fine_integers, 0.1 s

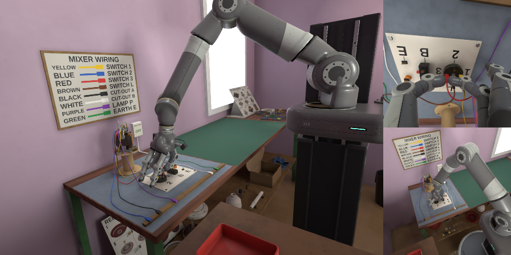R 354 -514 38, 8 -14 -99, 99 13 6, 3, tips 0 -14 158, 30 95 176, 0 12 160, -30 95 176. Base. Camera 865 135 424, -71 -66 -25, -67 74 -7
35391,-51383,3777,19807,22371,-852,298,0,-1441,15767,3034,9503,17631,0,1187,15987,-3035,9510,17631,0,0,0

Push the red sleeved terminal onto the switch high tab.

35444,-51306,3510,19918,22444,-863,0,0,69,14836,3034,9551,17603,0,-1225,14419,-3034,9559,17602,18,-3,-2
